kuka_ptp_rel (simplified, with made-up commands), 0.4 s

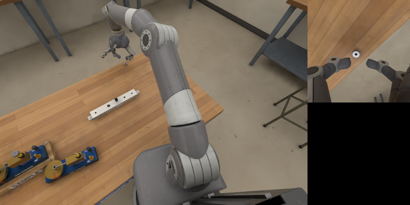R joints 3 61 28 51 -51 88 -64, 785 113 55, -1 0 -100, 53 85 -1, 34, tips 0 -30 158, 30 125 157, 0 28 160, -30 125 157. Torso joints 745. Base. Camera 7 137 720, 51 -15 -85, -28 -96 0

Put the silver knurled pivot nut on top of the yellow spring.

PTP_REL {A1 0.32, A2 0.45, A3 0.01, A4 0.55, A5 0.19, A6 -1.13, A7 0.43}
GRIP(34.6)
